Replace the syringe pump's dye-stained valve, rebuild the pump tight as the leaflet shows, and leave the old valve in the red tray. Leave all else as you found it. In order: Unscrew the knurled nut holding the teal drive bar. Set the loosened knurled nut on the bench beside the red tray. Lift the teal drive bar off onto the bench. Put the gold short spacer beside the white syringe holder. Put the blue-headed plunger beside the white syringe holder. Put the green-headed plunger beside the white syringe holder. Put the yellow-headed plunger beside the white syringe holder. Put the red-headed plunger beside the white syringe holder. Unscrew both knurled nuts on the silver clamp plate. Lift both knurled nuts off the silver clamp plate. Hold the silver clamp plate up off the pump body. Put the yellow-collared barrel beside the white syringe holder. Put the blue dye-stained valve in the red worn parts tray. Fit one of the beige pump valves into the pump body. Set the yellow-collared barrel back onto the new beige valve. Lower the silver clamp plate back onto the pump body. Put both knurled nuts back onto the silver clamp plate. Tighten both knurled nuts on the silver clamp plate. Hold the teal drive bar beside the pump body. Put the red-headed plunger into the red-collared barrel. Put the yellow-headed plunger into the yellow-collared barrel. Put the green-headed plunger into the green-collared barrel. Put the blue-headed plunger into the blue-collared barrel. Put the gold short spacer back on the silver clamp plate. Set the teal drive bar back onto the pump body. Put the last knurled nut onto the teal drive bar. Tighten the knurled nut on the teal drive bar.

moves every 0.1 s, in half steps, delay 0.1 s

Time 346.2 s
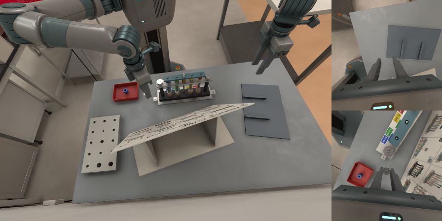C562 R470634346500600500558500419026e388559366 L588636367500600500507500400042e616580447

R579408525500384500500e577476495
R583426526500380500500e582486493
R583444526500378500500e584498491
R583456526500378500500e586504492
R583462526500378500500e586508492
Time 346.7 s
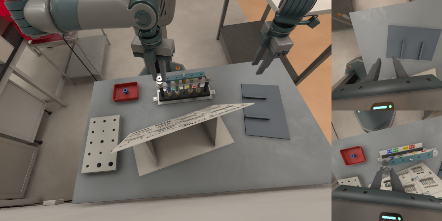C562 R489619351500600500600500498026e404556365 L588636367500600500507500400042e616580447

R583466526500378500500e588510494
R581470525500382498500e585512496
R575476525500388500500e581514499
R564494521500404500500e567518499
R550512517498422500500
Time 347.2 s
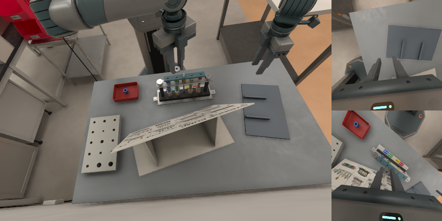C562 R504614355499600500576500565026e420558364 L588636367500600500507500400042e616580447

R533526511498448498500
R517532506500472498500
R506528503500488498500
R500518502
hold
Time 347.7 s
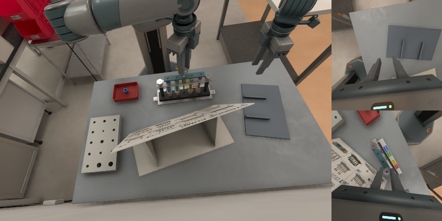C562 R509620356500600500558500581026e424562363 L588636367500600500507500400042e616580447

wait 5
R496498501
hold
hold
R496500501
R496504501
R496516501
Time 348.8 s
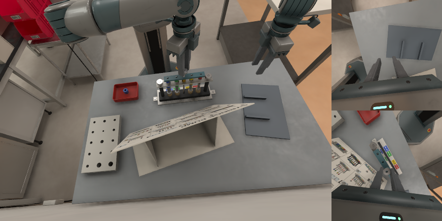C562 R509620356500600500558500581026e424562363 L588636367500600500507500400042e616580447

R496526501
R498524502
R498516502
R498506502
hold
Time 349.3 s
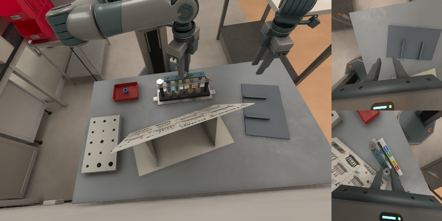C562 R508624357500600500558500581026e423565362 L588636367500600500507500400042e616580447

hold
R498502500500546500500 L498498500
R498502502500592500500e503482506
R498502502500628500500
R498502500500642500500
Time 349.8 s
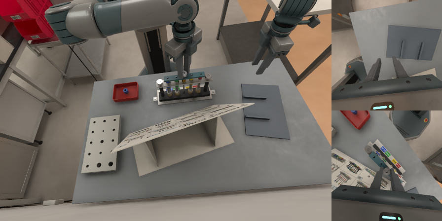C562 R508624357500600500585500553026e424562363 L588636367500600500507500400042e616580447

R498502500500646500500
R498502500500648500500e504470513
R498502500500648500500
R498502500500648500500
R498502500500648500500
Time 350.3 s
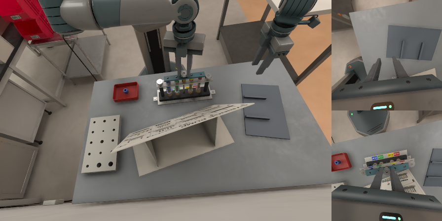C562 R509624357500600500584500445026e424556365 L588636367500600500507500400042e616580447

R498502500500648500500e508464517
R496502499500648500500
R496502499500648500500
R496502499500648500500
R496502499500648500500e513460524
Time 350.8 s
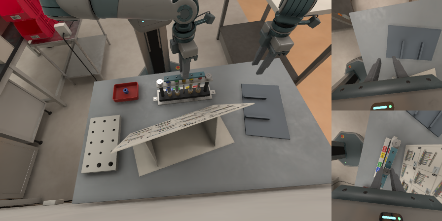C562 R509624356500600500505500400026e425548369 L588636367500600500507500400042e616580447

R496502499500648500500
R496502501500648500500
R496502501500648500500
R496502501500648500500e522458531
R496502501500648500500
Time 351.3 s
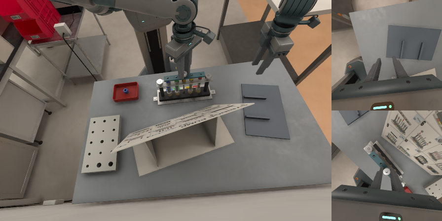C562 R509624356500600500416500446026e427539375 L588636367500600500507500400042e616580447

R496502501500646500500
R496502501500646500500e533456541
R495502503500646500500
R495502503500646500500
R495502503500640500500
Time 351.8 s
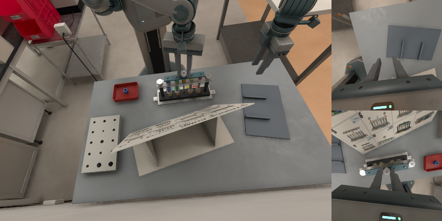C562 R508624356500600500416500554026e432528384 L588636367500600500507500400042e616580447

R497502504500600500500
R498502502500556500500
hold
R498502502
hold
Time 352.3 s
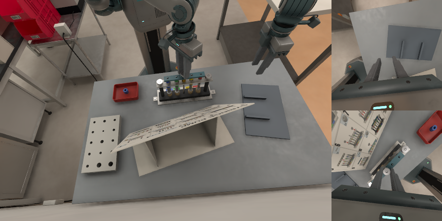C562 R508625356500600500440500580026e435525388 L588636367500600500507500400042e616580447

hold
R498502502500500500510
hold
hold
R498498502500498500500
R497498504500474500500e489524474
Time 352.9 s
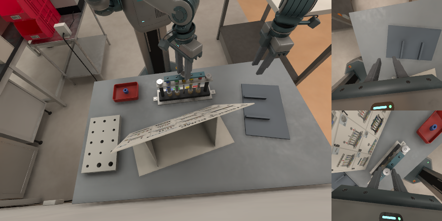C562 R508625356500600500440500580036e436525388 L588636367500600500507500400042e616580447

R497498504500430500500e466556441
R498498502500390500500
R496498497500366500500
R498498498500358500500
R498498502500356500500
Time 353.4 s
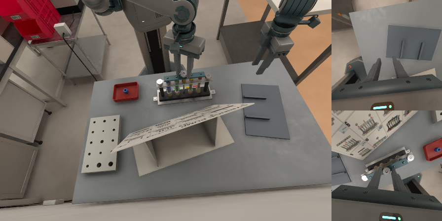C562 R508625356500600500402500521036e429535378 L588636367500600500507500400042e616580447

R498498502500354500500
R498498502500354498500
R498498502500354498500
R498498502500354500500e492548471
R498498502500354500500
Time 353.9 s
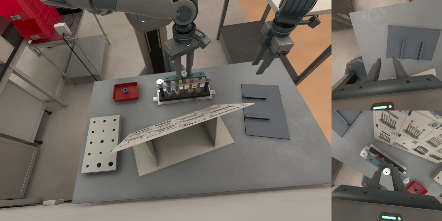C562 R508625356500600500432500426036e425546370 L588636367500600500507500400042e616580447

R498498502500354500500
R498498502500354500500e497544477
R496498501500354500500
R498498502500354500500
R498498502500354500500e502540482
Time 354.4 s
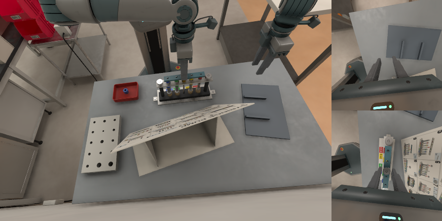C562 R508625356500600500520500402036e423554366 L588636367500600500507500400042e616580447

R498498502500356500500
R498498502500360500500e504530488
R498500502500362500500e505522493
R498498502500360500500
R498498502500358500500
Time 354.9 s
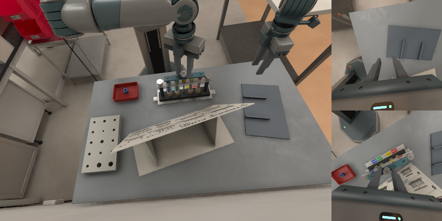C562 R509625356500600500594500465036e423559364 L588636367500600500507500400042e616580447

R498498502500356500500
R498498502500354500500e505530491
R496498501500354500500
R498498502500370500500
R498498502500414500500
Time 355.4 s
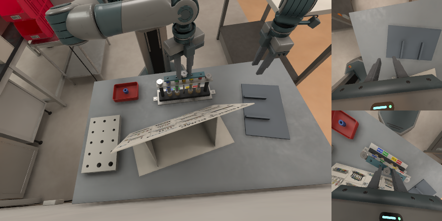C562 R509625356500600500573500569036e424565362 L588636367500600500507500400042e616580447

hold
hold
R498498502498496500464
hold
hold
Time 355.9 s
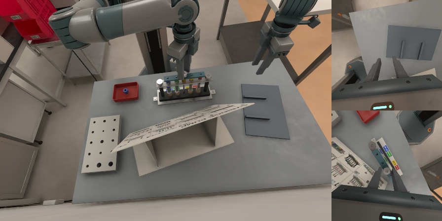C562 R509625356500600500558500581027e424567361 L588636367500600500507500400042e616580447

hold
R496498501500518500500
R496498501500560500500
R496498501500602500500e501480506
R498498502500630500500
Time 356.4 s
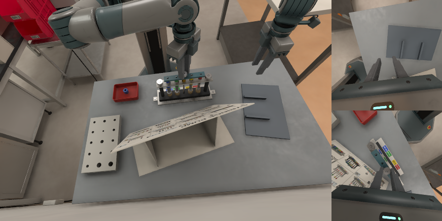C562 R509625356500600500572500569027e424565362 L588636367500600500507500400042e616580447

R498498502500642500500
R498498502500646500500
R498498502500646500500e503472510
R498498502500646500500
R498498502500646500500e504464515
